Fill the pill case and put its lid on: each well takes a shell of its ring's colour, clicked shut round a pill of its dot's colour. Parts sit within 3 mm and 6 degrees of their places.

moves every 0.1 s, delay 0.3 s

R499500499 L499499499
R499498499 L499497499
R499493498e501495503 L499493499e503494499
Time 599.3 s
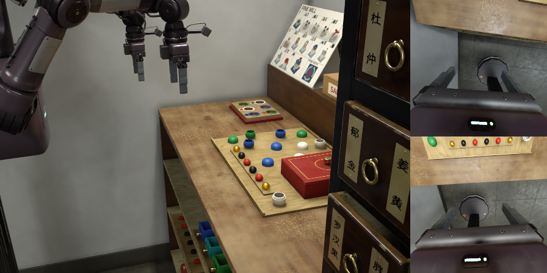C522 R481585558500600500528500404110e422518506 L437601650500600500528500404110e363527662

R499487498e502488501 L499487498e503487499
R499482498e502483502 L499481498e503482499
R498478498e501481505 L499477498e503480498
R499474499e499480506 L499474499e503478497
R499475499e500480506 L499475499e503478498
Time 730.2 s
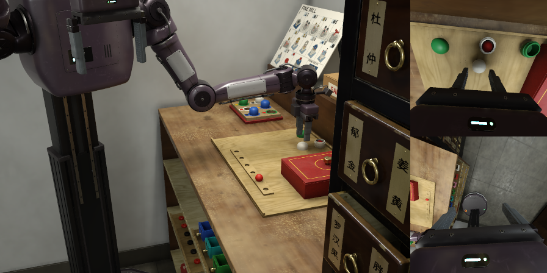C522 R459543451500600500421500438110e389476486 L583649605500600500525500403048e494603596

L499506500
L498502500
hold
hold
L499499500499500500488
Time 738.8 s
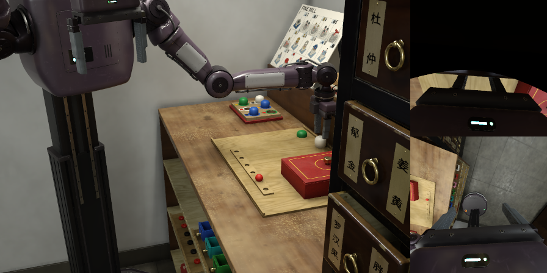C522 R459543451500600500421500438110e389476486 L599647605500600500524500403047e509593599

hold
hold
L498498500500500499488
hold
hold
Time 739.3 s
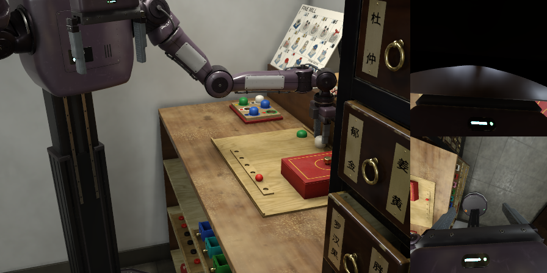C522 R459543451500600500421500438110e389476486 L599651605499600500524500403047e508593600

hold
hold
hold
hold
L499496500
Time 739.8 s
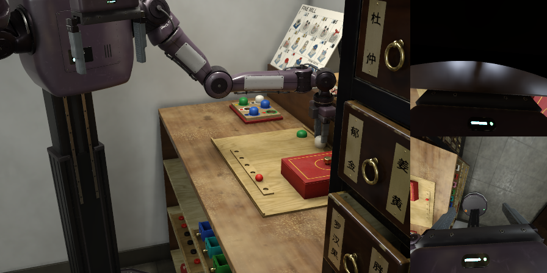C522 R459543451500600500421500438110e389476486 L599651605500600500524500403038e508593600

L499492500
L498485500
L498481500
L498481500
L498483500
L499488500
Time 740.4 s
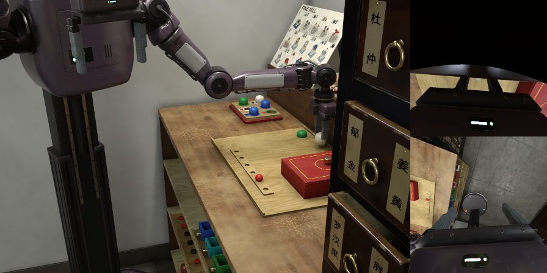C522 R459543451500600500421500438110e389476486 L599647605500600500524500403037e508593599

L499494500
hold
hold
hold
L494498506500497500500
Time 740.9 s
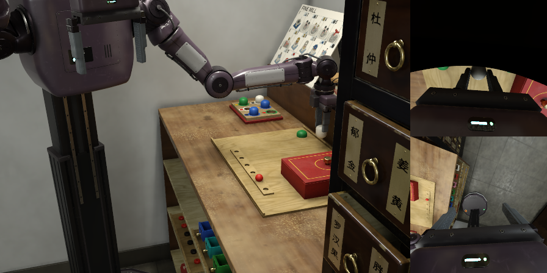C522 R459543451500600500421500438110e389476486 L599641605500600500524500403037e509593598

L490497513500493501500
L485497522500488500500
L480496529500484500500
L476496535500483500500
L475495538501483500500
L474496539501482500500
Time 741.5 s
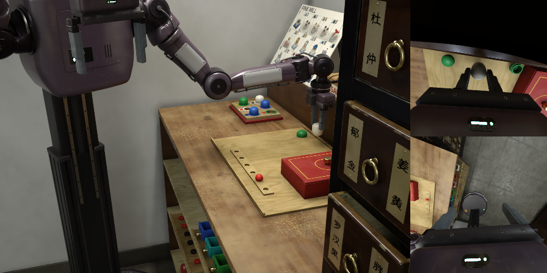C522 R459543451500600500421500438110e389476486 L595640611500600500535500406037e506595600

L475496539500482500500
L474496539500483500500e492504508
L475496539500483500500
L475496539500483500500
L474495539501483501500
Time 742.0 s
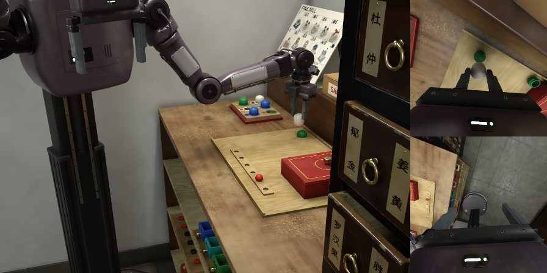C522 R459543451500600500421500438110e389476486 L583638632500600500564500423037e498600605

L474495539501483501500
L475495539500483500500
L475496539500483500500
L474496539501483500500
L474496539501483500500
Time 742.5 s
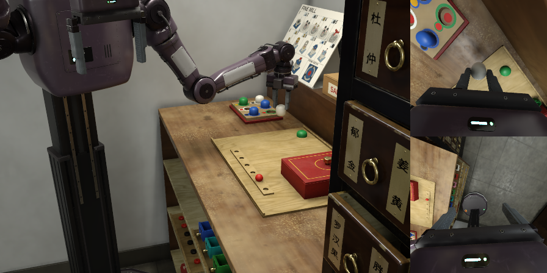C522 R459543451500600500421500438110e389476486 L570637654499600500586501448037e493602611

L474496539500482500500
L474497539500482500500
L475498539501483500500
L476499537501483500500
L477500535500483500500
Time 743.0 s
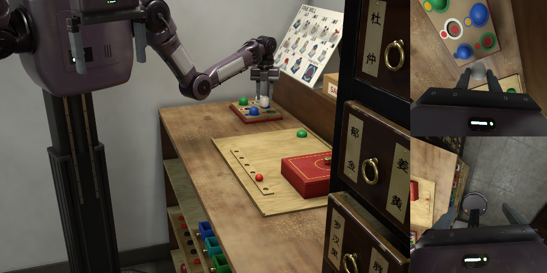C522 R459543451500600500421500438110e389476486 L557635676500600500598500480037e489601619

L481504528500484500500
L486507520501486500500
L490507513501490500500
L494505507500494500500
L497502503
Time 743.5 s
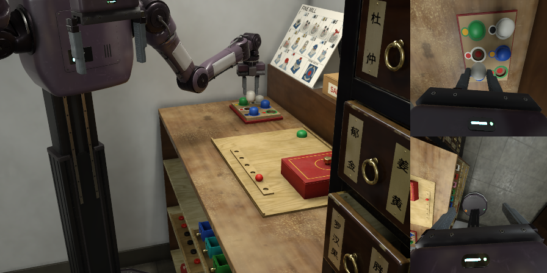C522 R459543451500600500421500438110e389476486 L545636696500600499599500512037e487598628

L498500501
L498499500501500500500
hold
L499500500
hold
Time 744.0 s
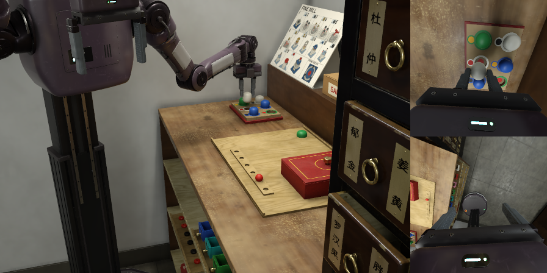C522 R459543451500600500421500438110e389476486 L543638700500600500597500523037e486597630

hold
hold
L500501501499500500500
L501504501
L502508501
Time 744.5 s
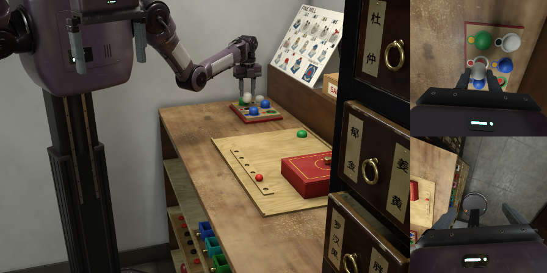C522 R459543451500600500421500438110e389476486 L543638700500600501597500523037e486597630

L502511501500500499500
L501514500
L499515500
L498512500
L499508500
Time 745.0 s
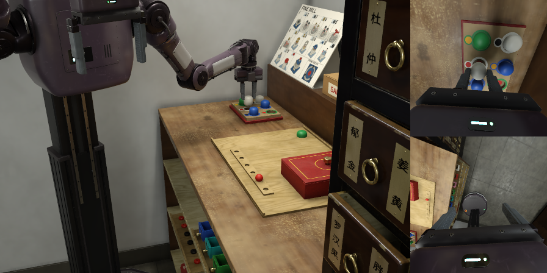C522 R459543451500600500421500438110e389476486 L544643700500600500597500523037e487596630

L499506500
L499503500500500500508
hold
hold
L498499501
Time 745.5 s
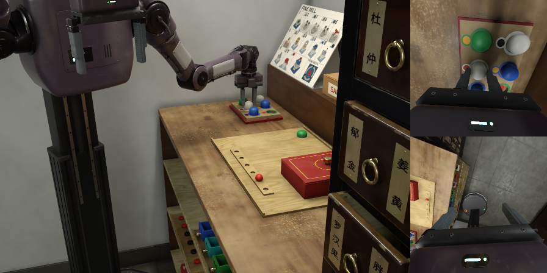C522 R459543451500600500421500438110e389476486 L544649700500600500597500523037e487597630

hold
hold
L499498500
L499491499
L499484498500500500490
L498483490500502500500
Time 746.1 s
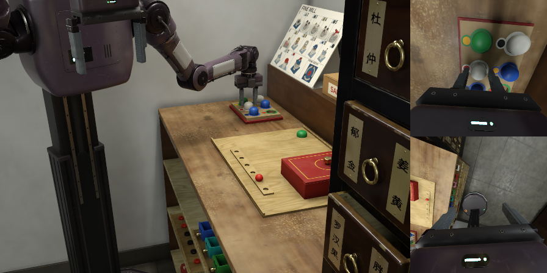C522 R459543451500600500421500438110e389476486 L544649700500600500597500523045e487597630

L498486481500505500500
L498492467500509500500
L498497455499511500500
L498499449499513500500
L498499448500513500500
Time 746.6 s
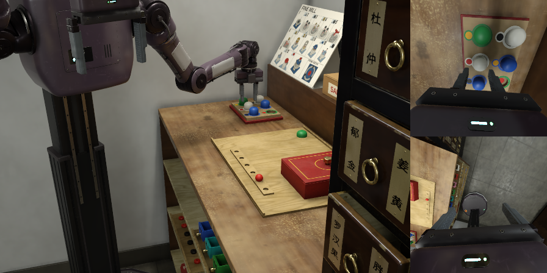C522 R459543451500600500421500438110e389476486 L544643696500600500598500520044e486599627

L498500448499513500500
L498501447499513500500e487511467
L498501448499513500500
L498501448499513500500
L498501448500513500500
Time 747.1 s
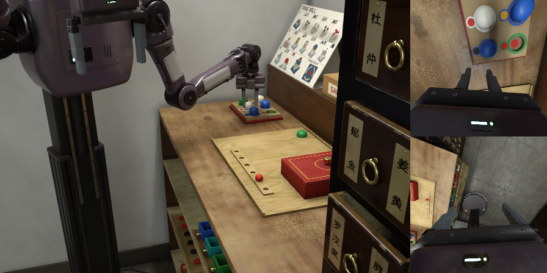C522 R459543451500600500421500438110e389476486 L543642669500600500600500496035e477608611

L498501448500512500500
L497501448499512500500
L497501448499513500500
L498501448499513500500
L498501448499512500500
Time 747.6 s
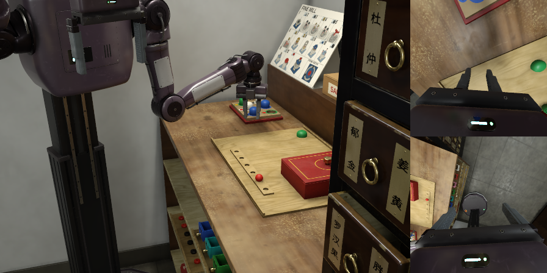C522 R459543451500600500421500438110e389476486 L542643639500600500596500472035e466612596

L498501448499512500500
L498501448500513500500
L498501448500513500500
L498500448499513500500
L498500448499513500500
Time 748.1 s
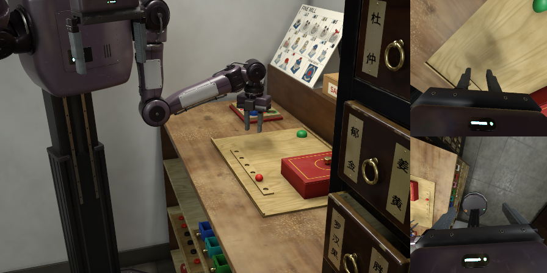C522 R459543451500600500421500438110e389476486 L541643610500600500586500449035e456612589

L498501448499513500500
L498501448499512500500e504500496
L498501448499512499500e507500495
L499500449500513499500
L499500451500513500500
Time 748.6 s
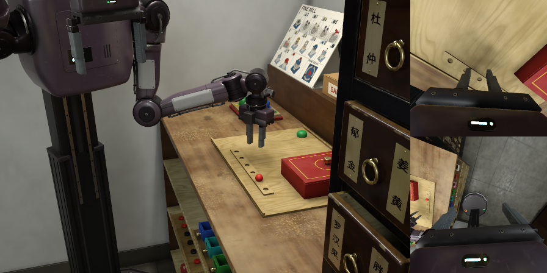C522 R459543451500600500421500438110e389476486 L539644580500600500571500429035e452612589

L498500458499512500500
L498500467499511500500
L499500478499508500500
L499499487499504500500
L499499495
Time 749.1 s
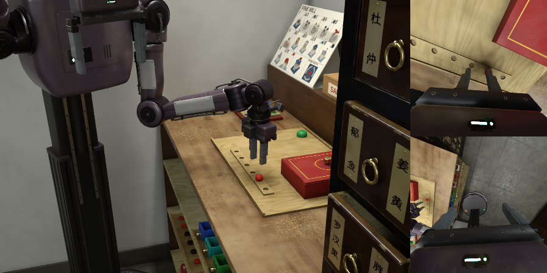C522 R459543451500600500421500438110e389476486 L538645555500600500553500415035e457612587

L499500498
hold
L499499500
hold
hold
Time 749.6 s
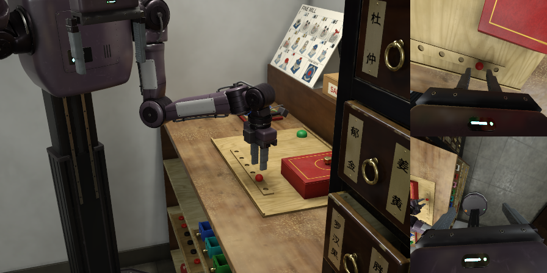C522 R459543451500600500421500438110e389476486 L538645546500600500545500411035e460612585

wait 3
L499500501
hold
hold
L499499501
hold
L499503501500501500500
L499511501501501499500
L499517501
L499518501
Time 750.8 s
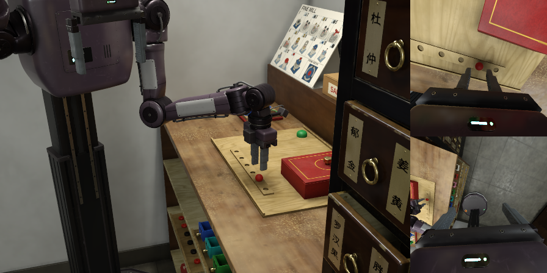C522 R459543451500600500421500438110e389476486 L538645546500600499545500411035e460612585

L499515500
L499510500
L499505500
hold
L498499501
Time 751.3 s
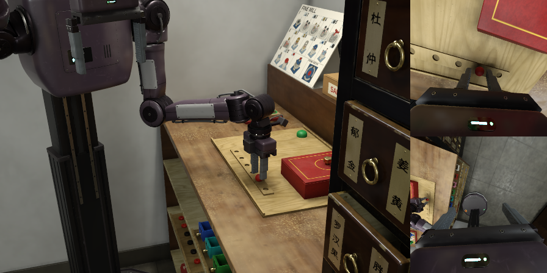C522 R459543451500600500421500438110e389476486 L538654546500600500544500410035e459612588

L498499501500500500486
hold
hold
hold
hold
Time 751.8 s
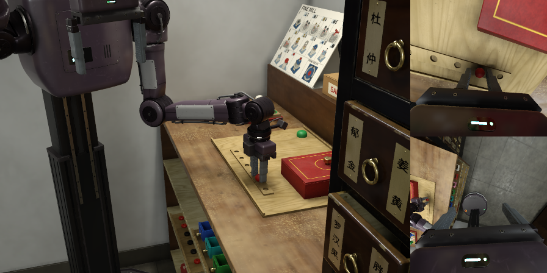C522 R459543451500600500421500438110e389476486 L538655546500600500544500410035e459612589

hold
L498500502500500500497
hold
L499499502
L500492502
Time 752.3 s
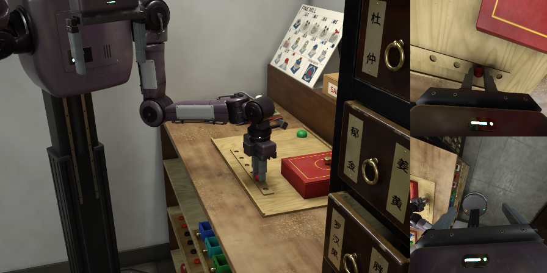C522 R459543451500600500421500438110e389476486 L538655546501600500544500410023e459612589

L503484504
L514476508500501500500
L526472514500502500500
L533473518500503500500
L537478521500504500500
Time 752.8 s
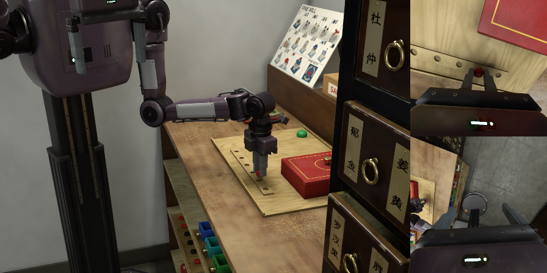C522 R459543451500600500421500438110e389476486 L540650547500600500544500410023e460612588

L542486523501504500500
L544494525501504500500
L545498526500504500500
L546498526500504499500
L545498525500504499500
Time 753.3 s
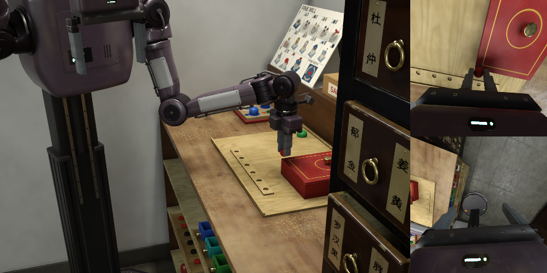C522 R459543451500600500421500438110e389476486 L561639557500600501538501407023e475610581

L545499525500504499500
L544500525500505499500
L543502524500505499500
L536504520500504499500
L528505516500503499500
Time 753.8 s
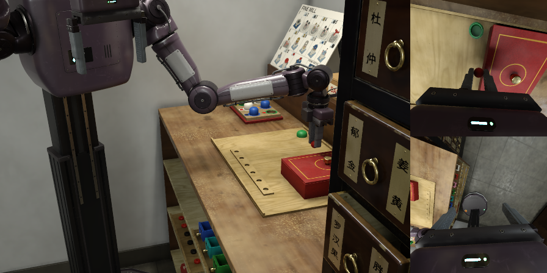C522 R459543451500600500421500438110e389476486 L587639571500600500530500405023e497601584

L517504510500502499500
L508501506
L502500503501501499500
L501499501
hold
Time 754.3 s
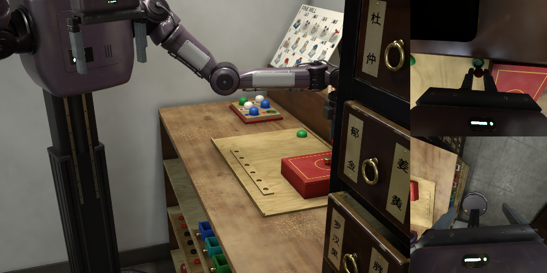C522 R459543451500600500421500438110e389476486 L604642579500600500524500403023e514588590

L499499501
hold
hold
hold
hold
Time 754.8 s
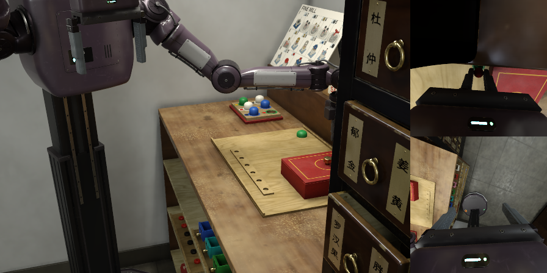C522 R459543451500600500421500438110e389476486 L605643580500600501524500403023e515586591

hold
L498498499
L497498499
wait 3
L498505501499500500500
L497512501
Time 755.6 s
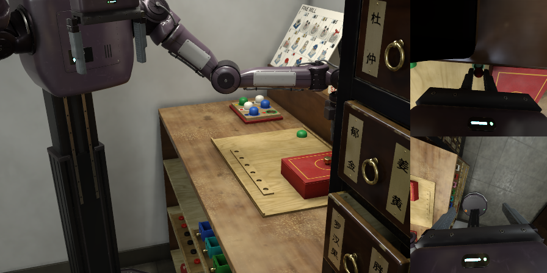C522 R459543451500600500421500438110e389476486 L605642580500600501524500403023e515587591

L498515500500499500500
L498515500
L498510500
L498505500500500500511
L498501500
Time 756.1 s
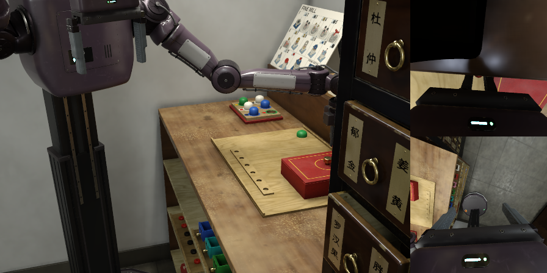C522 R459543451500600500421500438110e389476486 L605648580500600500525500403023e515586591

hold
hold
hold
hold
L498497500
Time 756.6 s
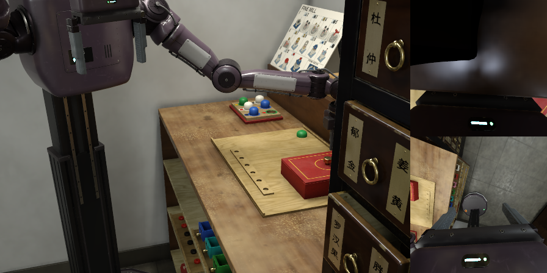C522 R459543451500600500421500438110e389476486 L605651580500600500525500403032e516586591

L498491501
L497483501
L496478504
L494479510500500500514
L491488522
L487497535
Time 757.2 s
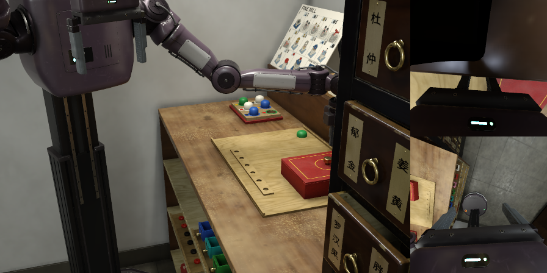C522 R459543451500600500421500438110e389476486 L605646580500600500525500403034e515587591

L484502544
L483503548e491508517
L482504549e492506518
L482504548e492505517
L482503547
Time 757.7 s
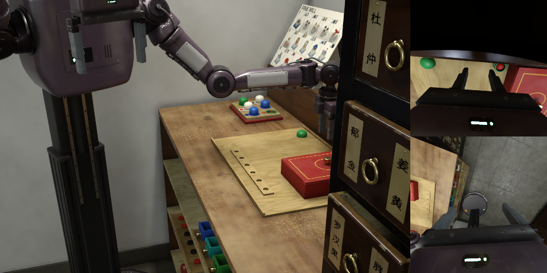C522 R459543451500600500421500438110e389476486 L599643598500600500525500403048e510592596

L483503546
L486503539
L488502531
L491501521
L495500511500500500500
